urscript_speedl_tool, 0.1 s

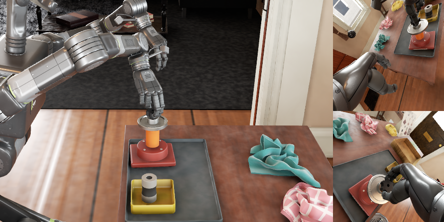R -28 756 1464, 1 100 0, 47 0 -88, 34, tips 14 22 124, 24 70 125, 6 72 125, -10 42 57, -22 41 51. L -38 706 1745, 0 100 0, -74 0 67, 56, tips 15 -11 125, 23 -82 126, 6 -82 125, -10 -40 66, -22 -39 59. Base. Camera 945, 1 46 89, 100 -2 0

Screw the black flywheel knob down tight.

speedl(in_tool([-0.002, -0.007, -0.004, 0.01, -0.03, 1.22]), a=5) # right
rq_move(204) # right
set_thumb([-0.017, -0.075, 0.020]) # right
set_index([0.005, 0.028, 0.007]) # right
set_middle([0.002, 0.032, 0.010]) # right
set_ring([0.000, 0.000, 0.000]) # right
set_little([0.000, 0.000, 0.000]) # right
speedl(in_tool([0.000, 0.000, 0.000, 0.00, 0.00, 0.00]), a=5) # left
rq_move(105) # left
set_thumb([0.000, 0.000, 0.000]) # left
set_index([0.000, 0.000, 0.000]) # left
set_middle([0.000, 0.000, 0.000]) # left
set_ring([0.000, 0.000, 0.000]) # left
set_little([0.000, 0.000, 0.000]) # left
set_base([0.000, 0.000, 0.00])
